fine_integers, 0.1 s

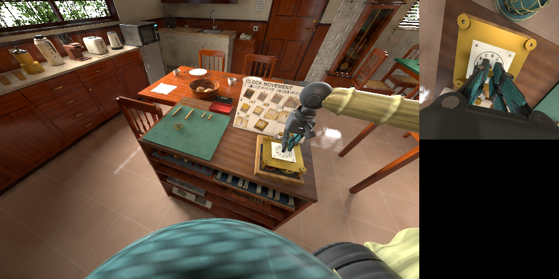R 505 -398 149, -1 0 -100, 39 92 0, 11. Base. Camera 130 -10 604, 70 -8 -71, -11 -99 0
50515,-39764,14918,-6227,-30714,27,1128,0,0,0

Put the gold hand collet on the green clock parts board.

50774,-39464,16674,-6230,-30721,44,820,30,0,1
